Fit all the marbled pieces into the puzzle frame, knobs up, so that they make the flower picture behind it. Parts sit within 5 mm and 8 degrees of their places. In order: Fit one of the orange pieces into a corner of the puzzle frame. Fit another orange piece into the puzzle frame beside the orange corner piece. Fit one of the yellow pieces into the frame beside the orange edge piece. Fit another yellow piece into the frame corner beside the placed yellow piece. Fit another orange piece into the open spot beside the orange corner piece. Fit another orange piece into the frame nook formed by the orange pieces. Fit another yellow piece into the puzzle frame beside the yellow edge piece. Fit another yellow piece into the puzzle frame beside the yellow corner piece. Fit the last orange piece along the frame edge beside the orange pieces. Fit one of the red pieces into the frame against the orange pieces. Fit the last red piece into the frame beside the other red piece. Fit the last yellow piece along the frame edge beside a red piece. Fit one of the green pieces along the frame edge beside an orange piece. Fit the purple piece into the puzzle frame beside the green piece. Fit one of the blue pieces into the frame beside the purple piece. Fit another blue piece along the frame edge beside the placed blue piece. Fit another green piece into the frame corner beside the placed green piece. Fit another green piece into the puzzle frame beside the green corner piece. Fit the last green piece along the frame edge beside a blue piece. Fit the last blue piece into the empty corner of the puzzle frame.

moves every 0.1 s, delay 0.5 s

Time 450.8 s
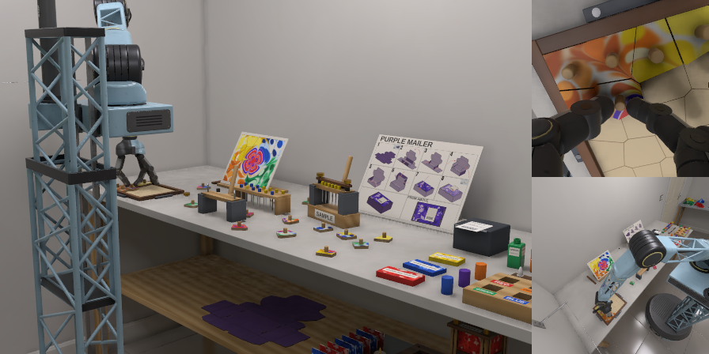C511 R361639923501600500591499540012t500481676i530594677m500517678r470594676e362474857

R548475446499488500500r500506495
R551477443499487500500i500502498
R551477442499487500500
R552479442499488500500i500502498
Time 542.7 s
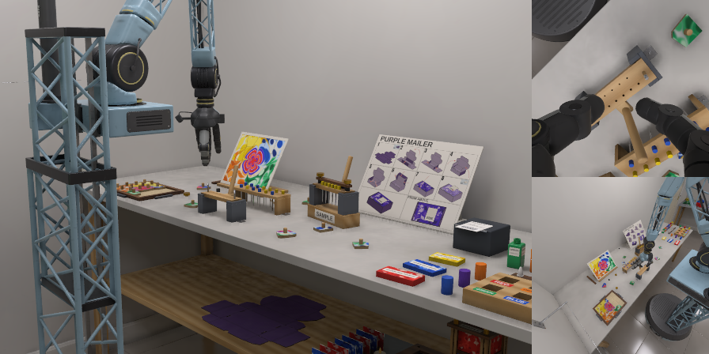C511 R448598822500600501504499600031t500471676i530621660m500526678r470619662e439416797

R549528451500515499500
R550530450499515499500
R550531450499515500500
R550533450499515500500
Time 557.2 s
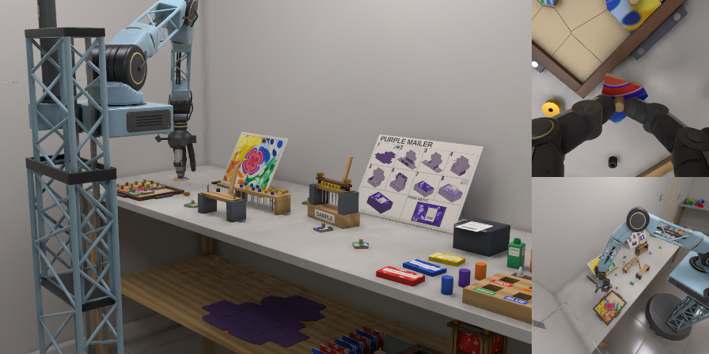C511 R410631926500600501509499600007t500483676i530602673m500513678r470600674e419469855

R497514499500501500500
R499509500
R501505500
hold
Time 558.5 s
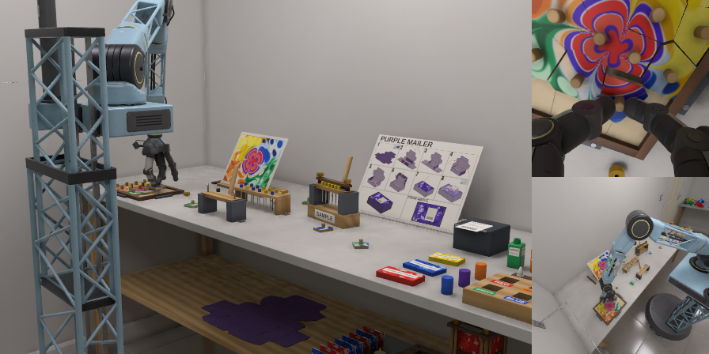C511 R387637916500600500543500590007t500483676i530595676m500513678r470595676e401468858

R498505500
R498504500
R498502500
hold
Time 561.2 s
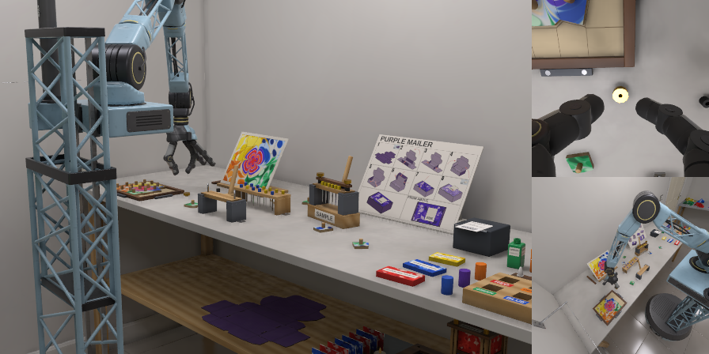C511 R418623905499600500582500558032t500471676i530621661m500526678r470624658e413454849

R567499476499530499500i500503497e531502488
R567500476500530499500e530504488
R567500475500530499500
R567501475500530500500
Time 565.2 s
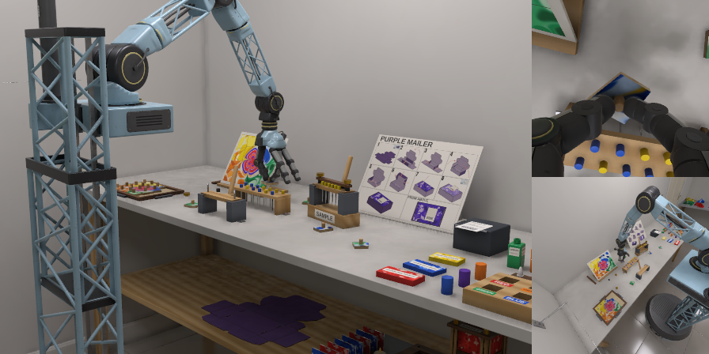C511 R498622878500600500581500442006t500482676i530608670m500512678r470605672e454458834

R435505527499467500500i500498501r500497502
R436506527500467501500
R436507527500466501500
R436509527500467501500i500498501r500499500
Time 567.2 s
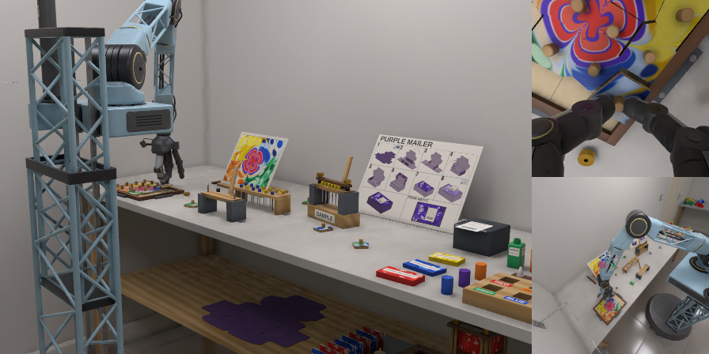C511 R395636921500600500530500595006t500482676i530600674m500512678r470595676e408470858

hold
R501500499
R501500499
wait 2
R500500500500499500500
R500501501
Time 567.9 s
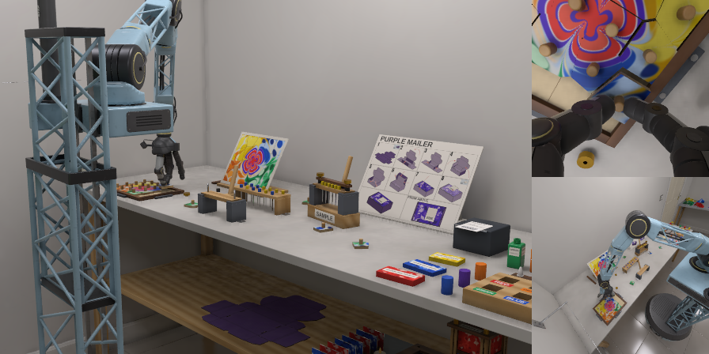C511 R395637921500600500531500595006t500482676i530600674m500512678r470595676e408471858

R500502502499499500500
R500503501
R500504500
R500505500
R500506501
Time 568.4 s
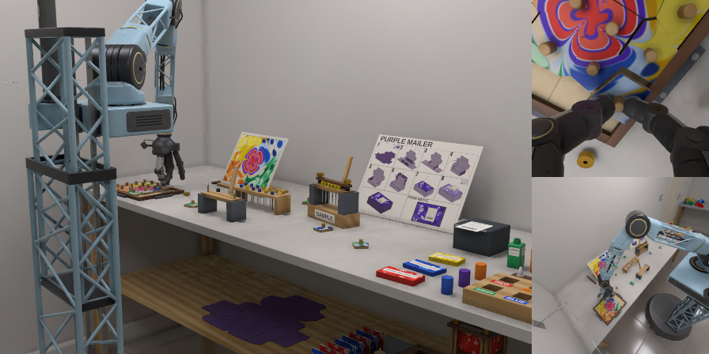C511 R395637921500600500530500595006t500482676i530600674m500512678r470595676e408471858

R499505502
R499504502
hold
hold
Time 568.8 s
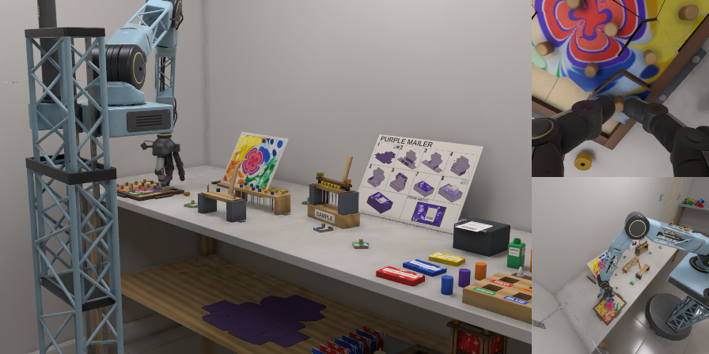C511 R395638921500600499529501596006t500482676i530600674m500512678r470595676e408472859

R500501500t500506498i500499500m500491497
R500502500t500502499m500497499
Rt500499500i500501500m500501500
R500501500
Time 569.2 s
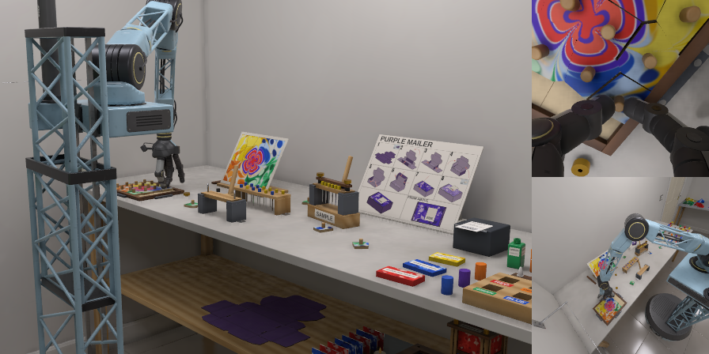C511 R395640922500600499529501596006t500482676i530600674m500512678r470595676e408474860

R500500500t500499500m500501500
R500499500t500499500m500501500
R501494500t500497500m500503500
R501487499t500492500i500507495m500509500r500510495e505490495
R503479494500501500500t500490500i500515490m500511500r500517491
R507477486500502500500i500517488m500509500r500517490
R514483474500505500500t500496500i500514490r500516489
R520492462500507500500t500499500i500510492r500514490
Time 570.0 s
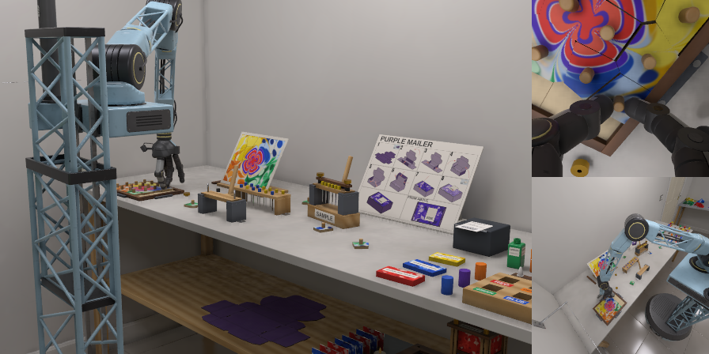C511 R395640922500600499529501596010t500481676i530601674m500514678r470595676e408474860

R527499450500509500500i500506495r500510492
R531500442500511500500i500504497r500506495
R533500437499512500500i500502498
R533500437499512500500
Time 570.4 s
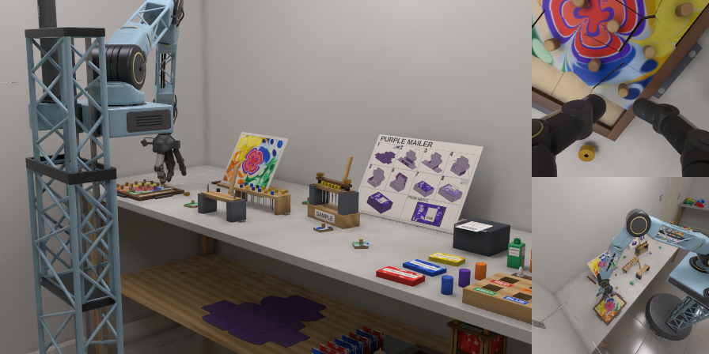C511 R396634920500600500531500595029t500472676i530613666m500524678r470610669e410468857

R533500437499512500500i500502498
R533500438499512500500
R531500442500511500500
R527501449500509500500
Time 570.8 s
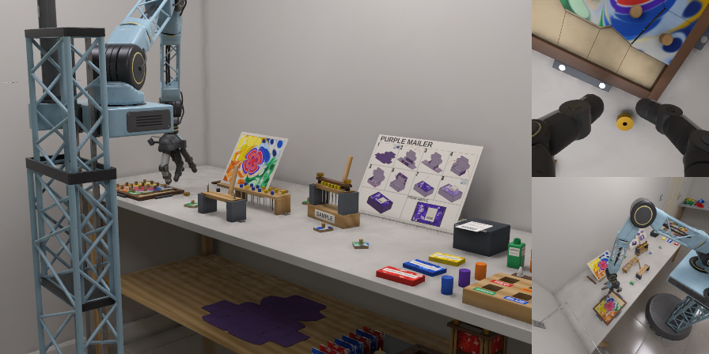C511 R406632901500600501542499591032t500471676i530624658m500526678r470623658e413458851

R521504461499507500500
R514508474499505500500
R507511486
R502512494
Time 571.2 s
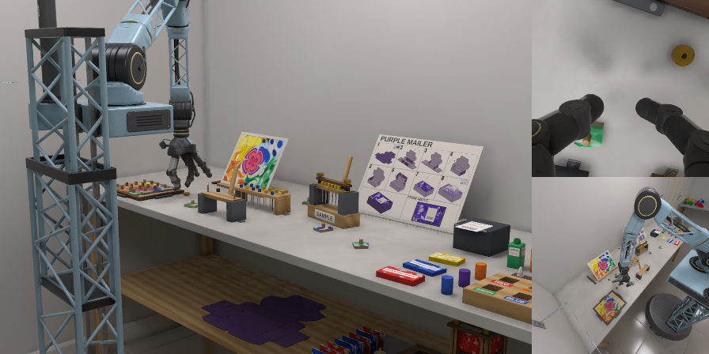C511 R420631876500600500557500582032t500471676i530622659m500526678r470625657e419450845

R500508499
hold
hold
hold
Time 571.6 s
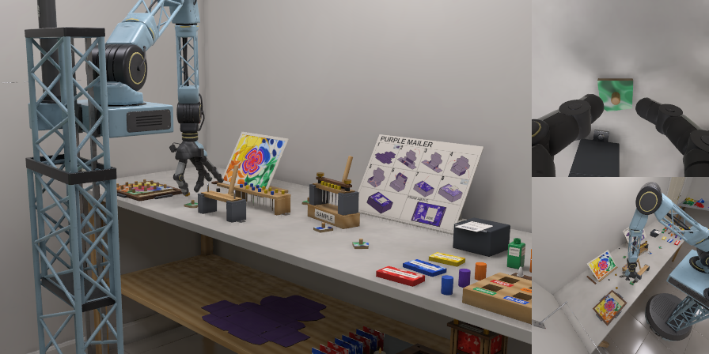C511 R429633859500600501565500576032t500471676i530623659m500526678r470625657e425449842

hold
hold
R499499500
hold
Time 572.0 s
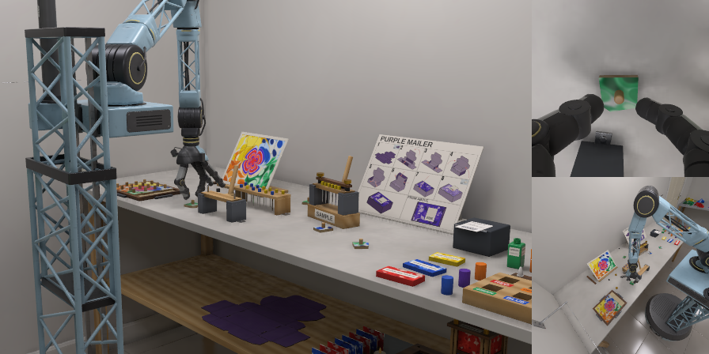C511 R429636858500600500566500575032t500471676i530623659m500526678r470625657e426452844

hold
R500500500
hold
hold
R501503499t500503500i500502498m500496500
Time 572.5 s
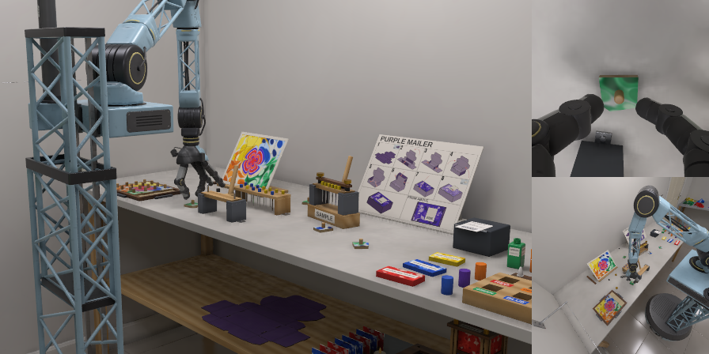C511 R429636858500600500566500575032t500471676i530623659m500526678r470625657e425452844

R502506498t500505500m500494500
R502510498t500505500
R501513498t500505500m500494500
R500512499t500505500m500494500
R500508500t500505500m500494500
R500504499t500505500m500494500
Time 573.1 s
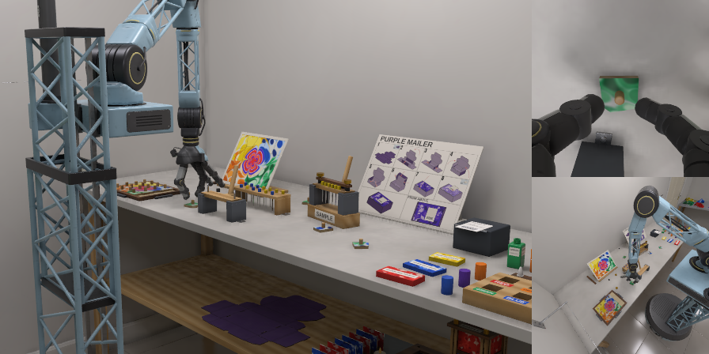C511 R429637858500600500566500575029t500472676i530623659m500524678r470625657e425452844

Rt500505500m500494500
Rt500505500m500499499
Rt500501500m500498499
Rt500502499i500501499m500493498r500498502
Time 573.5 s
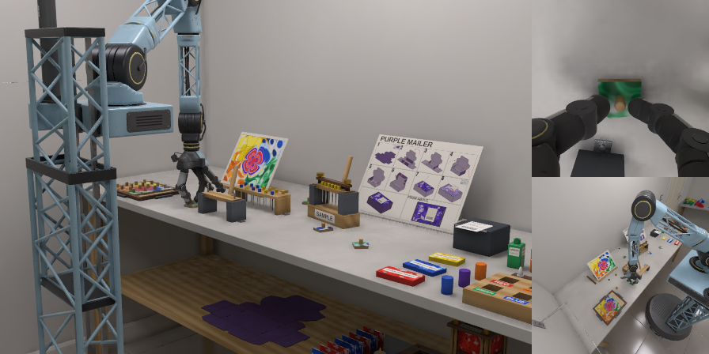C511 R430641857500600500566500575016t500478676i530622659m500517678r470625657e426456847

R501500500t500504498i500498502m500488496r500494505
R500495500t500506497i500494505m500486494r500493506
R499488500t500507497i500492507m500488495r500492506
R497478502500496500500t500508497i500492506m500488495r500492506
R494472504500489500500i500493505r500492506
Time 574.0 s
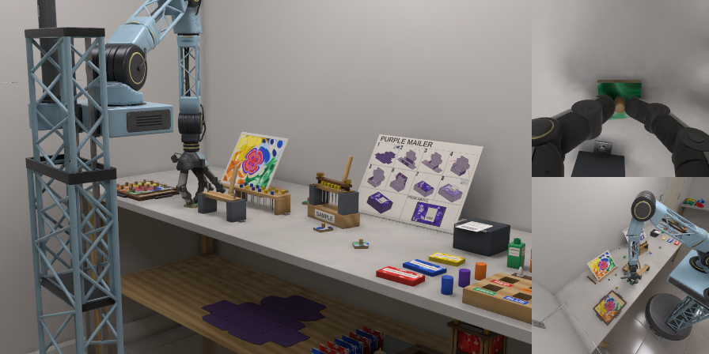C511 R429642857500600500566500575009t500482676i530622659m500515679r470625657e426457847

R488477508500479500500i500494504r500492505
R481486512500470500500i500494504r500492505
R476495516499461500500r500492505
R472498519500456500500i500497502r500492505
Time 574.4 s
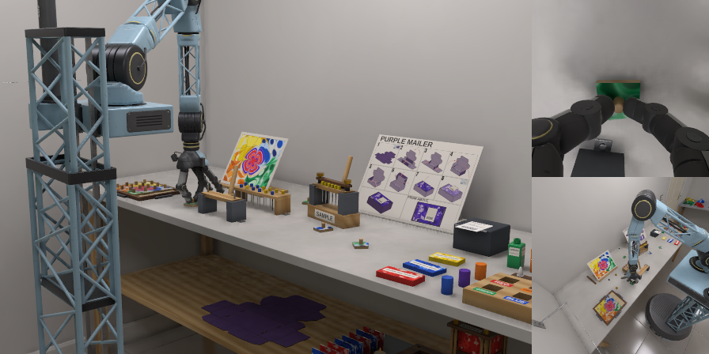C511 R429640857500600500566500575007t500482675i530616664m500512678r470618663e426455846

R470500520500452500500
R470500520500452500500e496504504
R470500520500452500500e501505504
R471499520500452500500e505506503
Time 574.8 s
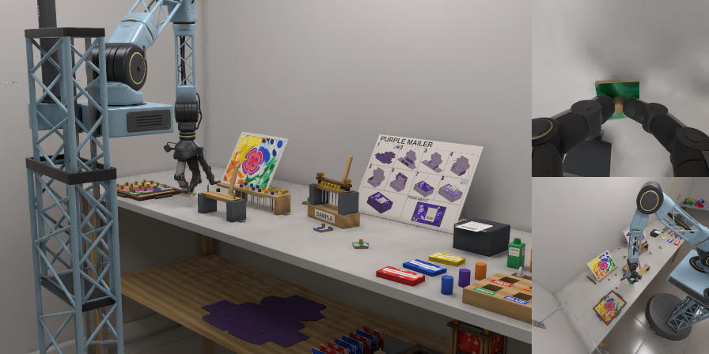C511 R425631860500600500544500590007t500482675i530608670m500512678r470607670e422447842

R470499519500451500500e508507503
R470500520500451500500
R470500520500452500500
R470500520500452500500
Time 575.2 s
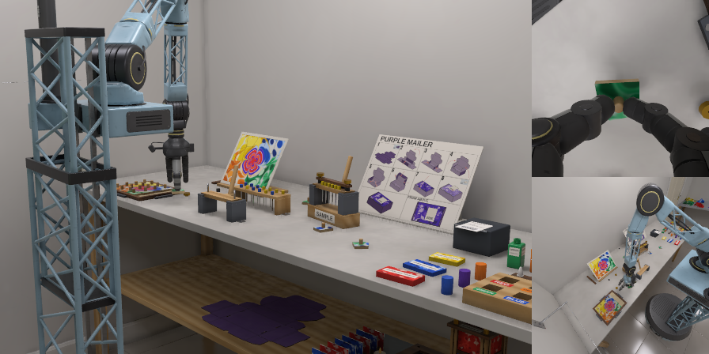C511 R413631868500600500480500598007t500482675i530605672m500512678r470600675e418448844

R470500519500451500500
R470500520501451501500
R471500519500453501500
R472500518500455500500
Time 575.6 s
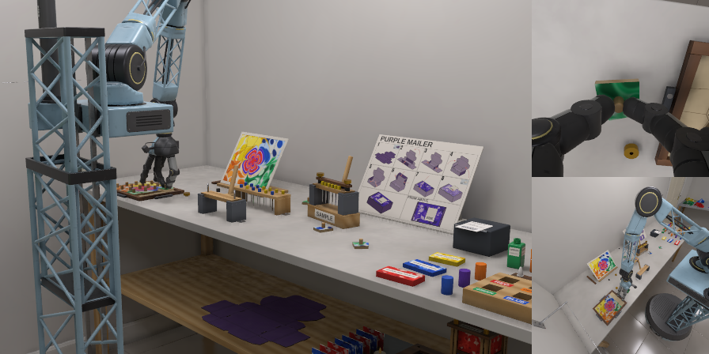C511 R401630876500600500422500562007t500482675i530605672m500512678r470600675e421451845

R476500516500462500500
R481502512501470500500e506516506
R489508508501480501500e503517507
R494515503500489501500e499516508
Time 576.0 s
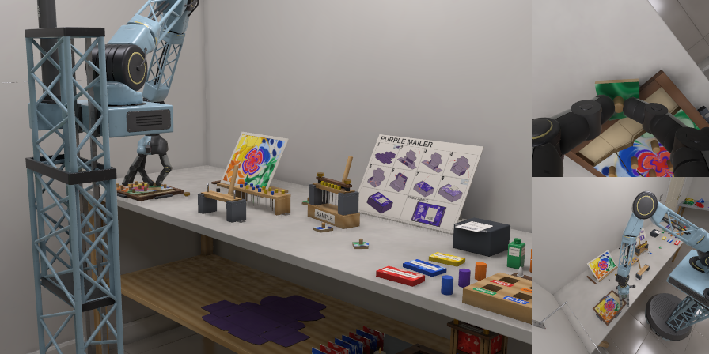C511 R388630884500600500400500498007t500482675i530605672m500512678r470600675e426458848

R497515502500496500500e497513507
R498512500
R500507499501500500500
hold
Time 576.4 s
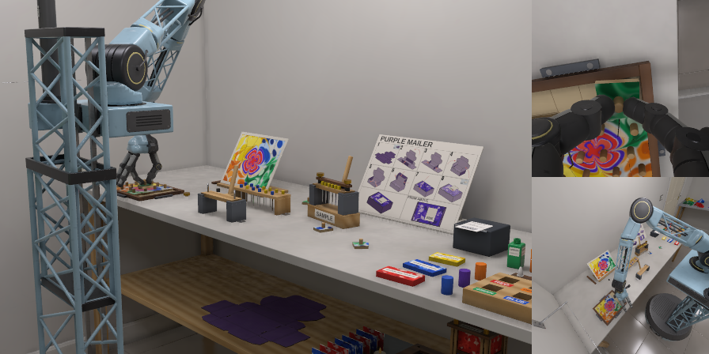C511 R378631890500600500416500446007t500482675i530605672m500512678r470600675e429465850

hold
R501499500500500500500
hold
hold
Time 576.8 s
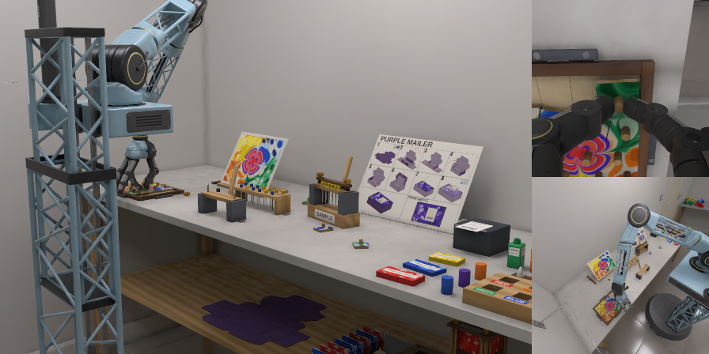C511 R377636891500600500422500437007t500482675i530605672m500512678r470600675e429471853

R499500500499501501500
R498501500499503502500
R499503500499503502500
R499504499
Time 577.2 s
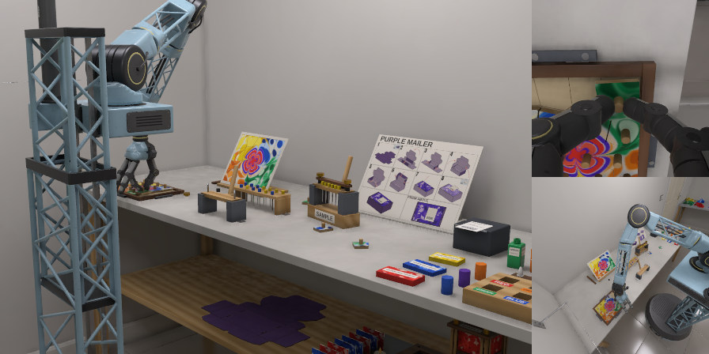C511 R377637891500600500422500437007t500482675i530605672m500512678r470600675e429471853

R499505499
R499505499
R500505499
R500505499
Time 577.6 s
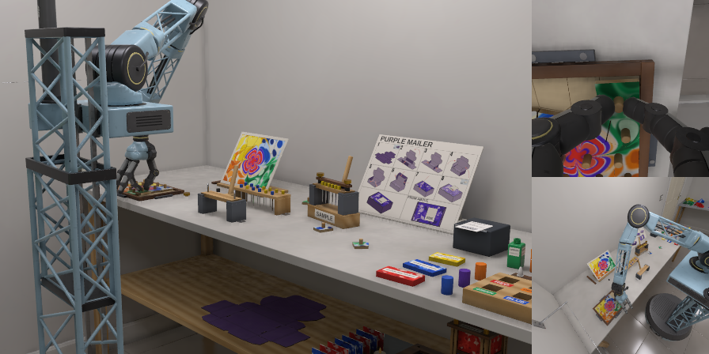C511 R376637891498600499421498439007t500482675i530605672m500512678r470600675e430472853

hold
hold
R500500500
hold
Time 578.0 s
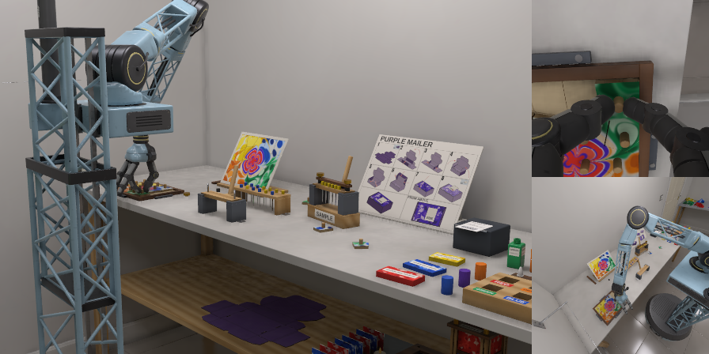C511 R376639891498600499420498439007t500482675i530605672m500512678r470600675e430474854

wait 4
Rt500505499m500493498
R500501500t500501500m500499500
Rt500499500m500501500
R500500500
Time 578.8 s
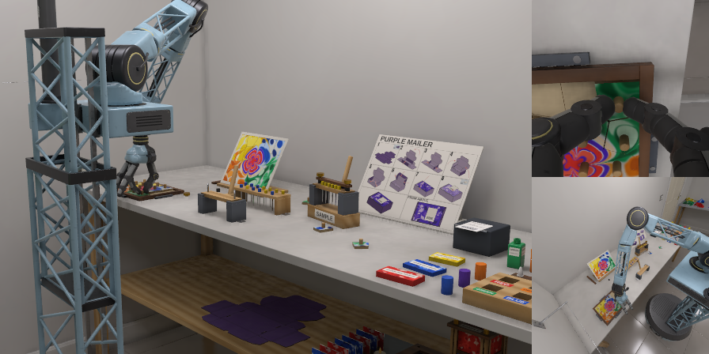C511 R376640891498600499420498439007t500482676i530605672m500513678r470600675e430474854

Rt500499500
R500498499t500498500m500501500
R500494499t500495500m500504500
R501487500t500490500i500509494m500510499r500511493
R505475499500501500500t500490500i500510493m500511499r500518488
R512466497500502500500t500494500i500509493r500519487
R524468495500504500500t500498500i500508494m500504500r500514490
R537478494500506500500i500510491r500508493
R551486492499509500500i500508493r500504496
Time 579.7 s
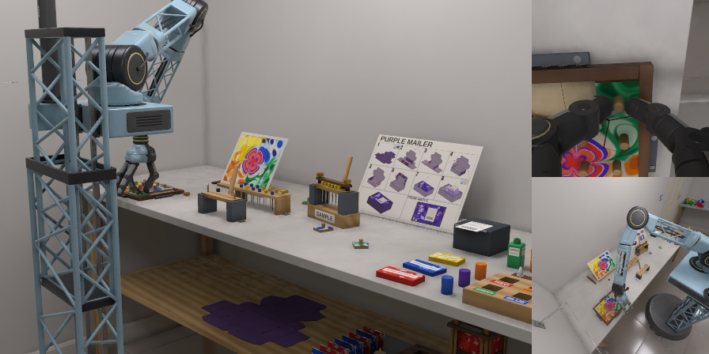C511 R376639891498600499420498439013t500479676i530605672m500515679r470600675e430473854

R561488491500510500500i500504496r500503497
R566489489500511500500i500503497r500503497e539489470
R567489489500511499500r500503497e539489468
R567490489499511499500i500503497r500503497e537491468
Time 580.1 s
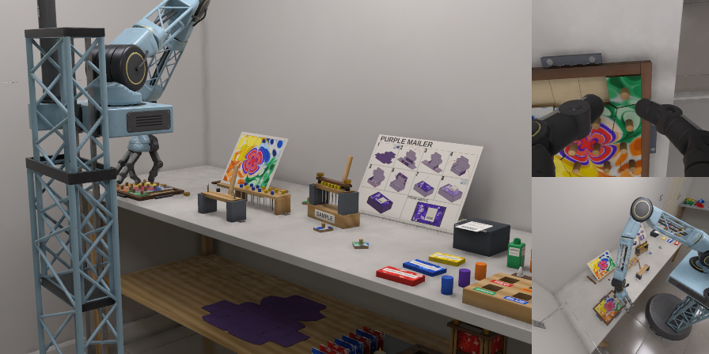C511 R381628890498600500419498442031t500471676i530616664m500526678r470620661e434464848

R568491489500511500500i500503497r500503497
R568492489500511500500i500503497r500503497
R568493489500511499500r500503497
R567494489500511499500r500503497
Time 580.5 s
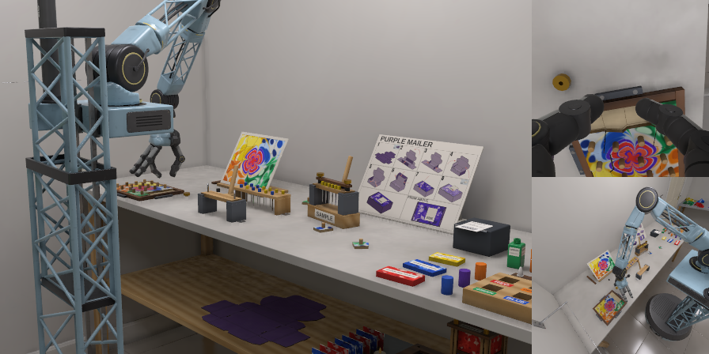C511 R400623887498600500413498451032t500471676i530619662m500526678r470620661e448458837

R567496489500512499500r500504496
R567498489500512500500i500506495
R567499490500511500500r500506495
R566500489500511499500e527510472
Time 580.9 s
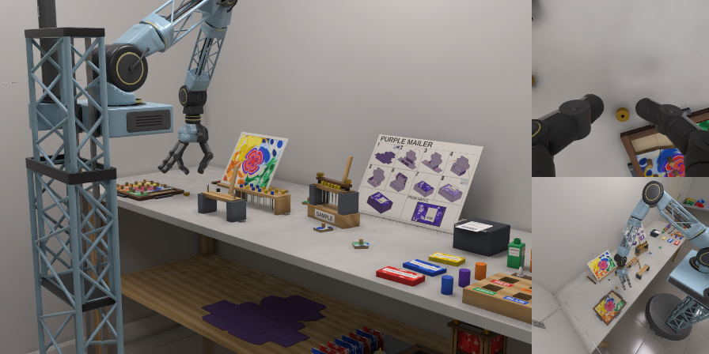C511 R431619883498600500405498467032t500471676i530616664m500526678r470617663e463455824

R567500488499511499500i500505496
R567500489500511499500i500505496r500505496
R568500489500511499500i500505496r500505496
R567500489500511499500i500504496r500505496
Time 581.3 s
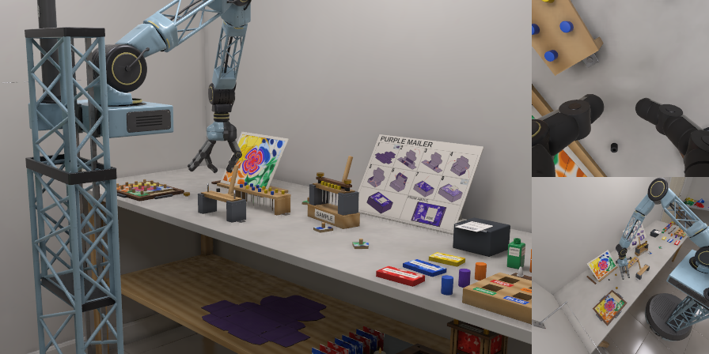C511 R458617879499600501401499483032t500471676i530616664m500526678r470615665e475455811

R567500489500511499500r500504496
R566506489500511499500
R565513490500511499500
R559522491500510499500
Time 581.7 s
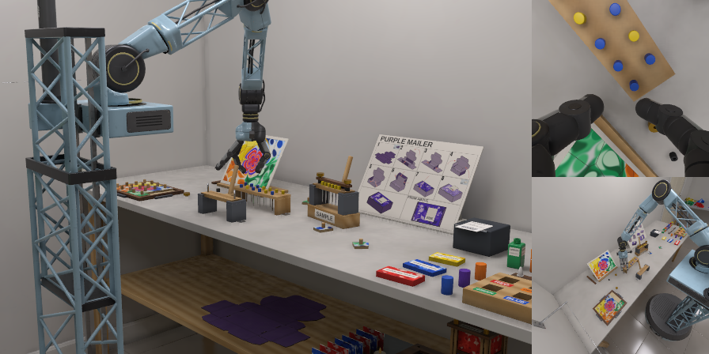C511 R485617875499600500400499499032t500471676i530621661m500526678r470619662e486459800

R552527492500509499500
R538532494500506499500
R525533496500504499500e510531501
R512526498e507524503
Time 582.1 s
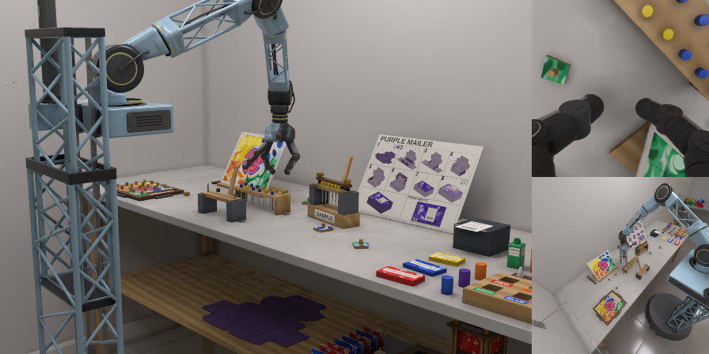C511 R513617871499600500401499514032t500471676i530624657m500526678r470623658e494466792

R504516500501501499500
R500507501
hold
hold
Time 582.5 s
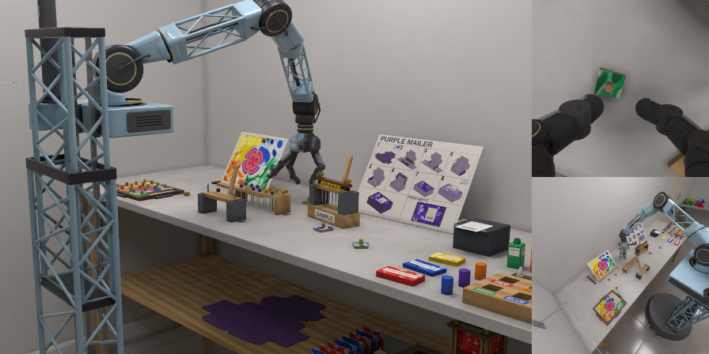C511 R533626868499600500403499526032t500471676i530625657m500526678r470624657e501480790

hold
R499502502t500502500m500499500
R498506504t500505500m500496500
R498511504
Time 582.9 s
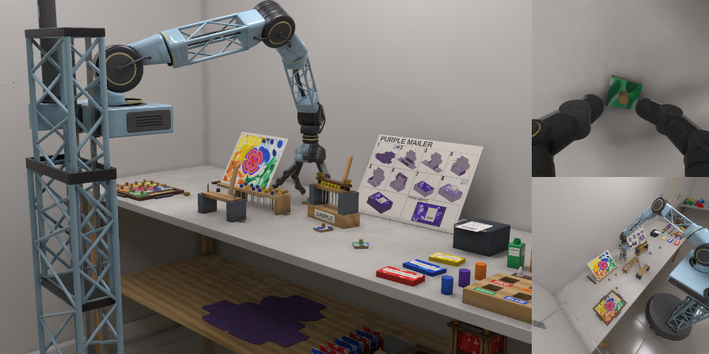C511 R537636867500600500404500528032t500471676i530625657m500526678r470624657e503487790

R498514502t500505500m500496500
R499512500t500505500m500496500
R500508500t500505500m500496500
R500504500t500505500m500496500
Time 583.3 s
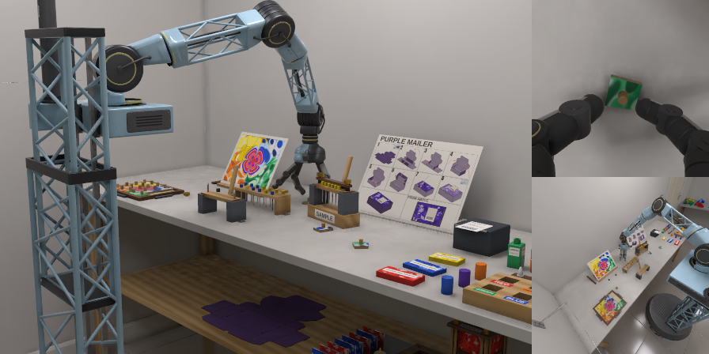C511 R537636868500600500404500528031t500471676i530625657m500526678r470624657e503487791

Rt500505500m500496500
R500500500t500505500m500496500
Rt500499500m500496500
Rt500501500m500499500
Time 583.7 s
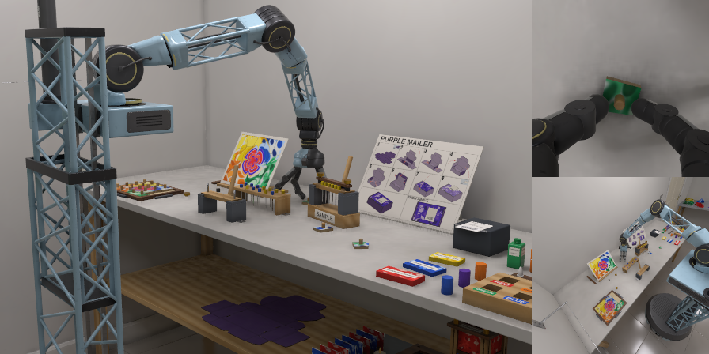C511 R537641869500600500404500528021t500477676i530625657m500521678r470624657e503491793

R500499500t500503498i500498502m500496498r500498502
R500494500t500507498i500494505m500492497r500494505
R498485500500501500500t500508497i500493506m500490496r500493506
R492471501500505500500i500492506r500492506
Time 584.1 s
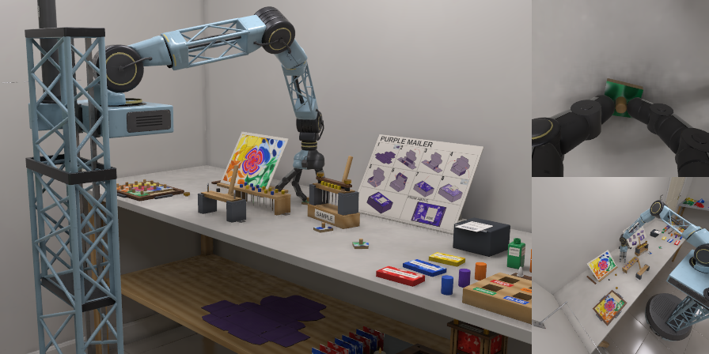C511 R537642869500600500404500528011t500482676i530625657m500517678r470624657e503492793

R483461504500511500500i500492506m500490496r500492506
R469460507500520500500i500492506r500492506
R456467510499529500500i500492505r500492505
R447475511499534500500i500492505r500492505
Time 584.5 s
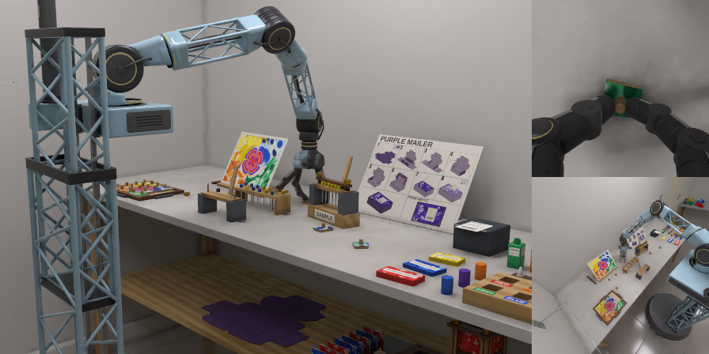C511 R537641869500600500404500528008t500483675i530622659m500515677r470622659e503491793

R443479513500537501500i500492505r500492505
R441484512500538501500i500492505r500492505
R440487512500539501500i500492504r500492504e461470530
R439491513500540501500e458474532
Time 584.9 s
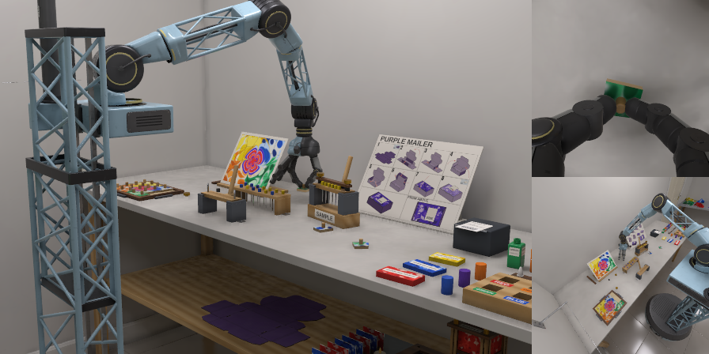C511 R530628870500600501410500543007t500484675i530613666m500514677r470612667e498477793

R438494513500541501500i500496502r500496502e455476534
R437496513500541501500i500497501r500497501e452480535
R438498512499540501500e451484534
R440500512499539501500e450488532
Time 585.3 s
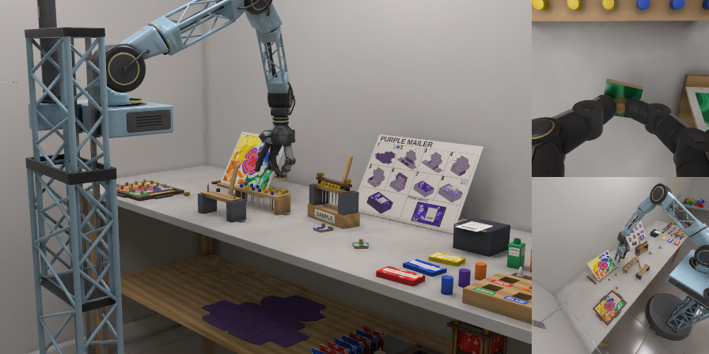C511 R508619874501600501442500581007t500484675i530603673m500514677r470603673e484460804

R442502512500538500500e450491531
R442504512500537500500e449493530
R442505512500537500500e448495529
R442505512500538501500
